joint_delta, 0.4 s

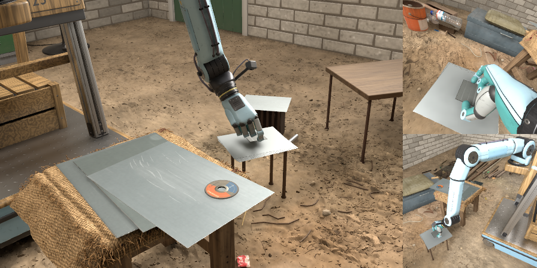R joints -60 83 7 83 78 -42 7, 657 481 212, 13 31 -94, 91 -41 -1, 31, tips 15 16 110, 15 78 111, 6 45 62, -10 43 56, -22 42 51. Torso joints 280. Camera 1430 -403 796, -68 59 -44, 67 74 -5

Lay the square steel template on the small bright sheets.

R498505500494501500500485t500503500i500496499m500500501r500500500l500500500
